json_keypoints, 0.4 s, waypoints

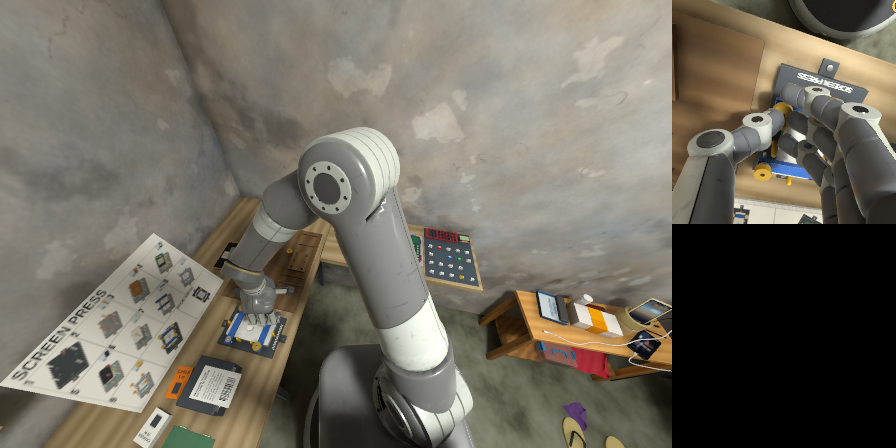R 313 363 81, -3 0 -100, -100 4 3, 2, tips 0 -12 175, 30 5 176, 0 13 178, -30 5 176. Base. Camera 19 153 831, 67 -3 -74, -5 -100 0
{"arm": {"points": [316.8, 362.6, 201.0, 323.7, 362.5, 80.7, 302.0, 363.4, 81.4], "thumb": [0.0, -12.0, 175.4], "index": [30.3, 5.2, 176.3], "middle": [0.0, 13.1, 178.2], "ring": [-30.3, 5.0, 176.3]}, "base": [0.0, 0.0, 0.000]}

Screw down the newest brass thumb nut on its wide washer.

{"arm": {"points": [315.1, 361.4, 200.8, 318.7, 356.5, 80.5, 307.2, 372.8, 81.2], "thumb": [0.0, -5.8, 172.4], "index": [30.3, 5.5, 176.5], "middle": [0.0, 7.6, 176.3], "ring": [-30.3, 5.7, 176.8]}, "base": [-0.1, 0.1, 0.000]}
